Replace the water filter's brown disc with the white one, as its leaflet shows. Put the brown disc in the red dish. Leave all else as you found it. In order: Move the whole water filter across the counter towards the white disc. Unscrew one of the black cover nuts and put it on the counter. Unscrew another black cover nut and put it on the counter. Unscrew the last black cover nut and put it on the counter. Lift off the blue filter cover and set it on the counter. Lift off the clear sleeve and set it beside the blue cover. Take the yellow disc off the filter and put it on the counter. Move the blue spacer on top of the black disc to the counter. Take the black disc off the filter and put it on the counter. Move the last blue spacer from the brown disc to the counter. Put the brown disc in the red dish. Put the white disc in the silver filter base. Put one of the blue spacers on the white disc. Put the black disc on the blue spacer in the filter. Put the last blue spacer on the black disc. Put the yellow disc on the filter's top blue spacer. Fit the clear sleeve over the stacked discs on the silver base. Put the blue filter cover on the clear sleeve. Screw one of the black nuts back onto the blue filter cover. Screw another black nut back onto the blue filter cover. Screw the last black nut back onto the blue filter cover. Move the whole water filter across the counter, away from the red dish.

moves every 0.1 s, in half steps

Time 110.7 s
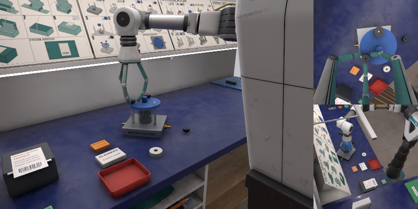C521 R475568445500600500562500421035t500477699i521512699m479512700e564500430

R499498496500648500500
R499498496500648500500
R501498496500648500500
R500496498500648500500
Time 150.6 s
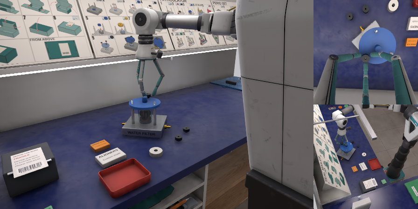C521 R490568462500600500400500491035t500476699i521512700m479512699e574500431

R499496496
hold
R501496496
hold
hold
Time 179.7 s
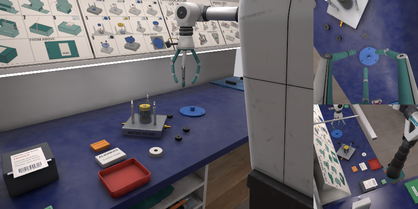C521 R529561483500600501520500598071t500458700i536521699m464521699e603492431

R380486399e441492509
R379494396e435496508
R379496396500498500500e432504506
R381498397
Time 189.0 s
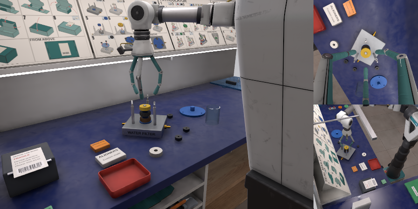C521 R488563450500600500518500598072t500458700i536521700m463521700e575493432

hold
hold
hold
R501510496t500503500i497498500m503498500
R501526496t500505500i495497500m505497500
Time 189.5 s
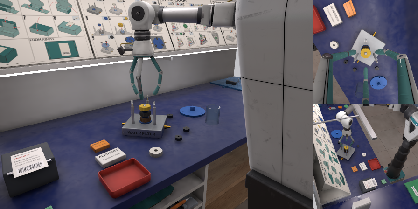C521 R488564450500600500518500598070t500459700i536521700m464521700e575493432

R501550496t500505500
R500562498t500506500i495497500m505497500
R499558496t500503499i496498499m504498499
R499544496t500508498i490494498m510494498
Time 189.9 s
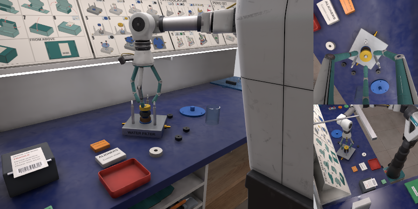C521 R488573450500600500518500598056t500466700i530517700m470518700e575498432

R499522496t500501500i499499500m501499500
R500510498
R500500498
Ri502501500
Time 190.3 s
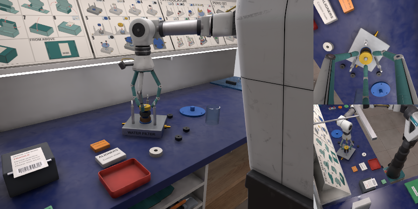C521 R488577450500600500518500598053t500467700i528516700m471516700e575499432

hold
Rt500503500i497498500m503499500
Rt500505500i496498500m505497500
Rt500505500i496498500
Rt500505500i496498500m505497500
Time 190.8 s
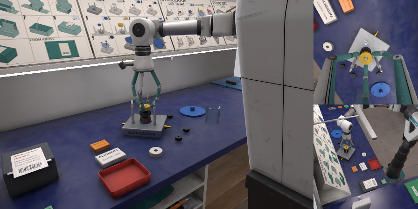C521 R488577449500600500518500598044t500472700i525515699m476514700e575499432

Rt500504499i495497499m504498499
Rt500508498i489494497m510494497
Rt500513496i483490495m516490495
Rt500513496i482490494m517490494
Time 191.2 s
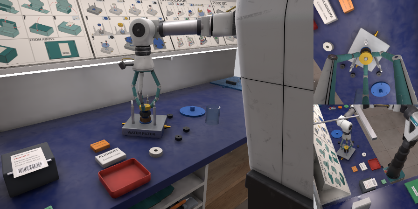C521 R488577450500600500518500598039t500475699i523513699m478512699e575499432

R500494498
R500478498m517491494
R501454496i483489494
R503422494m517492495
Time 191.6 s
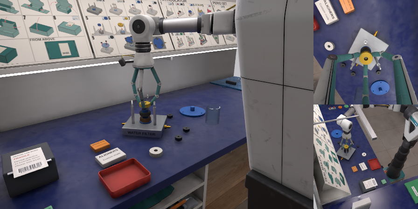C521 R488572450500600500518500598038t500475698i523513699m478512699e575498432

R514404492
R543412486
R577436480
R615466472
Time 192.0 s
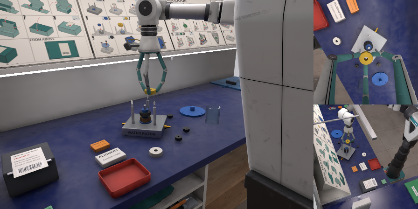C521 R496559448500600500518500598038t500475698i523513699m478512699e582492433

R638484467
R649494464
R649496463
R649498463
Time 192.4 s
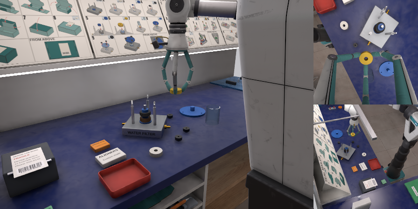C521 R522558442499600500518500598038t500475698i523513699m478512699e607492430

R648498460
R650502461
R647510462
R637536464
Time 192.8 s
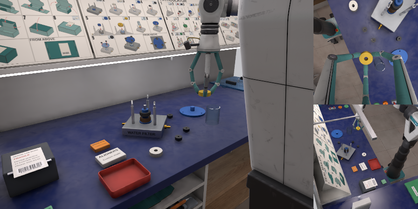C521 R547559436499600500518500598038t500475698i523513699m478512699e632491420

R622564470
R590600476
R558622484
R528634491
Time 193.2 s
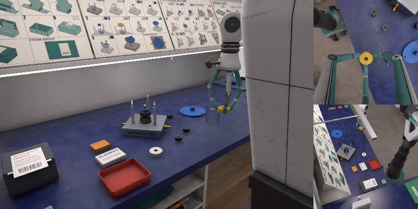C521 R563577432500600500518500598038t500475698i523513699m478513699e647492409

R509630496500500498500
R501612496e488518510
R499590496t500511497i482490494m517492495e488512510
R501562496
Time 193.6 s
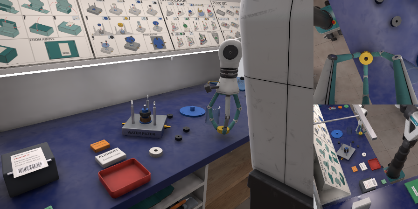C521 R563596432501600499518500598038t500475698i523513699m478513699e645496411

R501540496
R501520496
hold
hold
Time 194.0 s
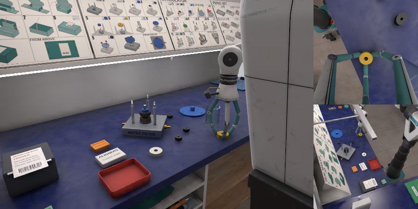C521 R564600432500600500518500598038t500475698i523513699m478513699e644497411

hold
R498498498500502500500t500508498i486493496m513494496
R498498498500506500500t500503500i495497499m504498499
Rt500499500i501500500m499500500
R501496496t500499500i501500500m499501500
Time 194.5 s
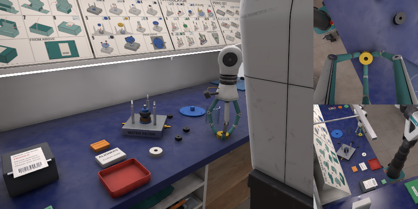C521 R563600432500600500521500598041t500473699i524514699m477513699e644497411

R501494496502502500500t500498500i502501500m499501500
R501488496t500498500i502501500m498501500
R498474498t500495500i504502500m496502500
R498454498m496502500
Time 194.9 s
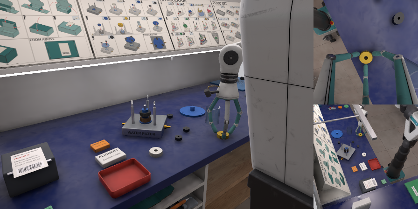C521 R564598432500600500521500598049t500469699i527516699m474515699e645496411

R498424498m497502500
R498398498t500498500
R492376497m499501500
R482366501
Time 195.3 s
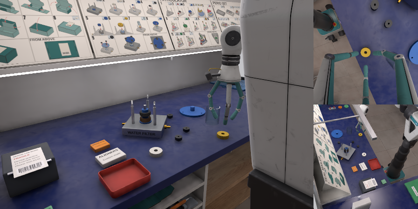C521 R563581432500600501521499598053t500467699i529516699m472517699e647493409

R456368506498498500500
R426382515
R392412521e413494565
R371444527
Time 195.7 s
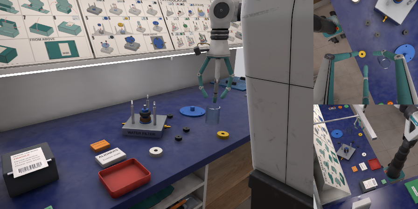C521 R550562435499600500520501598054t500467699i529516699m471517699e639491415

R356472528500498498500t500500501
R352488530
R352496530502498500500
R352498530
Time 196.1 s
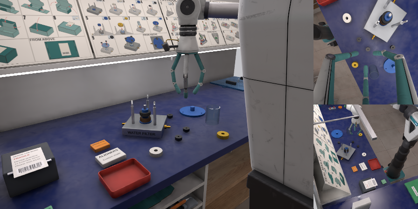C521 R525560441501600499520501598054t500467700i529516699m471517699e615492428

R352496530502498502500
R354498528
R358498529
R369502525
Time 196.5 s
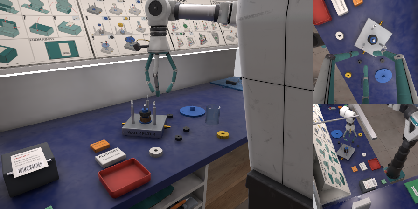C521 R500560447501600499519501598054t500467700i529516699m471517699e590493432

R397510520
R431518512
R466516506
R488508500502498502500
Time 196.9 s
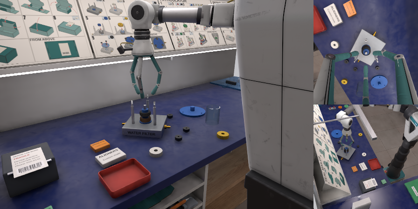C521 R488563449500600499519500598054t500467700i529516699m471517699e575494432

R498502498
hold
hold
hold
R500514498t500503500i498499500m502499500
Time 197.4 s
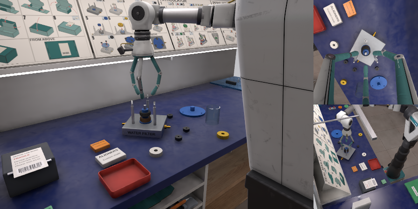C521 R488563450500600500518500598054t500467700i529516699m471517699e575494432

R500534498t500506500i496498500m504498500
R500562498i496498500
R499576496t500501500i499500500m500499500
R499572496t500506499i493496499m506496499
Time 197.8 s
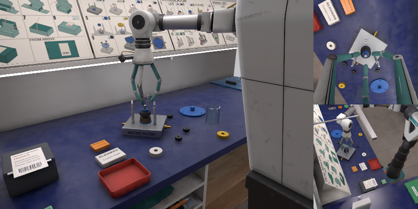C521 R488572450500600500518500598045t500472700i525514699m475515699e575498432

R501554496t500501500i499499500m501499500
R500528498t500504499i496497499m504498499
Rt500497501i502501501m499501501
Rt500498500
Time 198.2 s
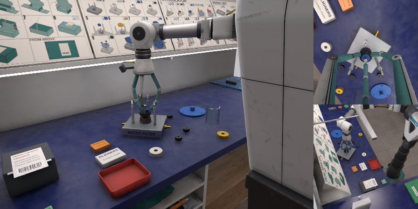C521 R488580450500600500518500598038t500475699i522512699m478513699e575501431

hold
hold
Rt500506500i495497500m505497500
Rt500510500m509495500
Rt500505500i495497500m505497500
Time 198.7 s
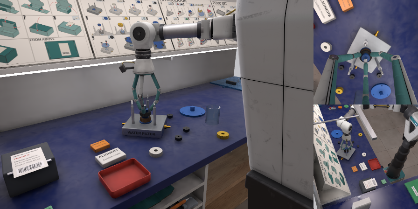C521 R488580450500600500518500598031t500479699i520511700m481511700e575501431

Rt500504500i495497500m504497500
Rt500503499i495497498m504498498
Rt500510497i488494496m511494496
Rt500514495i483491493m517490493
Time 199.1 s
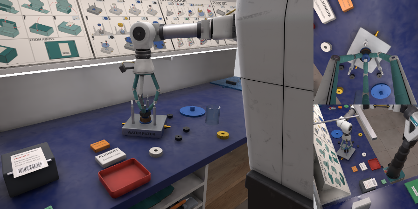C521 R488580450500600500518500598023t500482699i516509699m485509699e575501431

Ri483491494
R499486496i484490494
R499464496t500510497i487491495m514494495
R500430498t500508498i490492496m511495497
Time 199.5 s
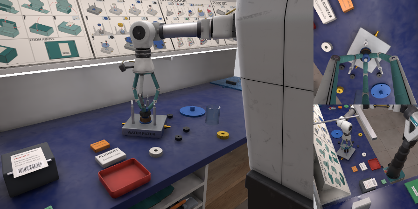C521 R488578450500600500518500598021t500483698i515509699m485508699e575501432

R504398499
R525392507
R558412519i489493496m511495496
R597444534e587470504
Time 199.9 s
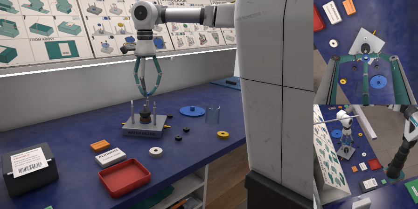C521 R491562451499600500518500598022t500483699i516509699m485508699e579494432

R630472546
R645500553
R647530552
R628566546500500498500
